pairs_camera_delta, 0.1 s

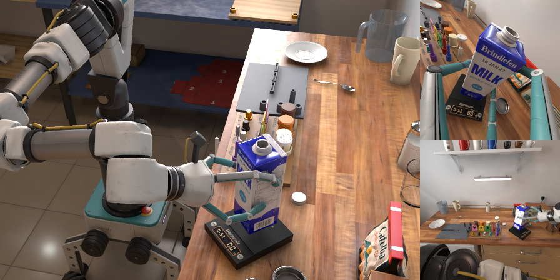R 101 90 981, 79 7 61, 44 62 -65, 71, tips 0 -50 199, 27 25 198, -28 27 198. Base. Camera 1770, 0 -77 -63

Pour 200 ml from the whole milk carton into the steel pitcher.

position x=+2 y=+5 z=+15 rotation rx=-2.0 ry=-1.1 rz=-1.8 grip=-15 thumb thumb_x=+0 thumb_y=+25 thumb_z=-3 index index_x=-10 index_y=-19 index_z=-4 middle middle_x=+11 middle_y=-17 middle_z=-3 | base forward=+0 left=+0 turn_left=+0.0
